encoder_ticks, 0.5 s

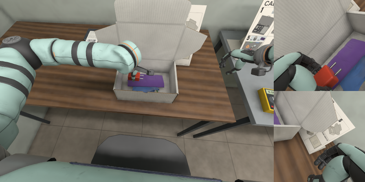R joints 55 96 -55 121 90 -50 40, 466 -318 188, 0 0 -100, 93 38 0, 22, tips 13 22 104, 18 57 105, 4 57 105. L joints 77 43 -71 120 85 -112 129, 437 54 137, -12 0 -99, -99 -1 12, 31, tips 13 -16 104, 18 -59 105, 4 -60 105. Torso joints 241. Base. Head 6 54. Camera 129 6 568, 47 6 -88, 10 -100 -1
2674,3140,1427,3428,3074,1478,2504,22,13,22,104,18,57,105,4,57,105,2921,2534,1237,3419,3010,773,3513,31,13,-16,104,18,-59,105,4,-60,105,241,0,0,2048,2112,2666

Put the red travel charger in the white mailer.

2674,3140,1427,3428,3075,1479,2504,22,13,22,104,18,57,105,4,57,105,2925,2483,1223,3385,2999,774,3526,16,16,-37,99,17,-46,101,3,-52,102,241,0,0,2048,2113,2666
